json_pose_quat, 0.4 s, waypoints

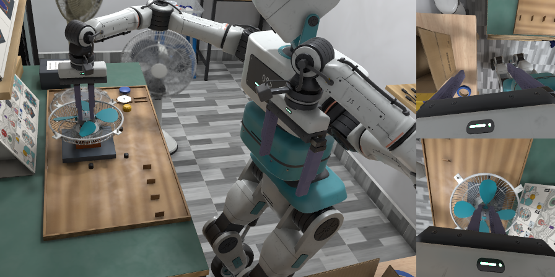R 565 -304 140, 0 0 -100, 98 -18 0, 22. L 281 279 307, 0 0 -100, 0 -100 0, 128. Base. Camera 788 803 865, -42 -70 -58, -89 45 10
{"right": {"position": [0.565, -0.304, 0.140], "rotation": [0.000, 0.769, 0.639, -0.001], "gripper": 0.022}, "left": {"position": [0.281, 0.279, 0.307], "rotation": [0.000, 1.000, 0.000, 0.000], "gripper": 0.128}, "base": [0.000, 0.000, 0.000]}

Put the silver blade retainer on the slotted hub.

{"right": {"position": [0.555, -0.316, 0.186], "rotation": [0.000, 0.759, 0.651, -0.001], "gripper": 0.062}}
